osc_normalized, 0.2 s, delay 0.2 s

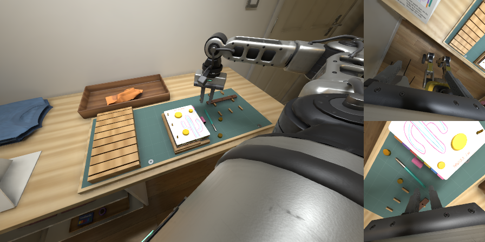R 347 -410 101, 0 1 -100, 85 53 0, 23. L 298 248 364, 0 0 -100, 0 -100 0, 110. Base. Head -41 48. Camera 99 -52 428, 51 -45 -74, -66 -75 0

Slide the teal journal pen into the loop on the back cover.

[-0.010, -0.032, -0.095, -0.007, -0.012, 0.278, 0.58, 0.000, 0.000, 0.000, 0.000, 0.000, 0.000, -1.00, 0.000, 0.000, 0.000, 0.000, 0.000]
